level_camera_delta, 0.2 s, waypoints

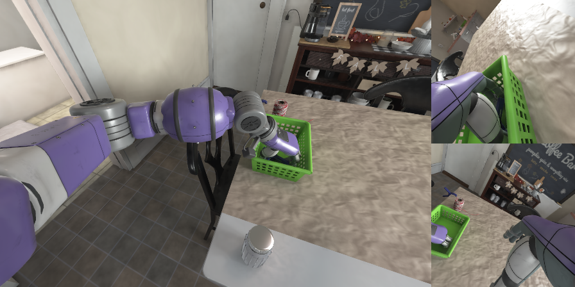R 298 116 180, 0 100 0, 52 0 85, 96, tips 15 -12 123, 21 106 124, 4 106 125, -13 107 122. L 179 413 347, 3 97 22, -100 2 6, 62, tips 17 -7 124, 24 -89 125, 6 -79 126, -10 -43 56. Camera 435, 0 70 72, 100 0 0

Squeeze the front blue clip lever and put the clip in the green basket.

R500500500 L500500500500500500492t500493500i500504500m501500500r500500500
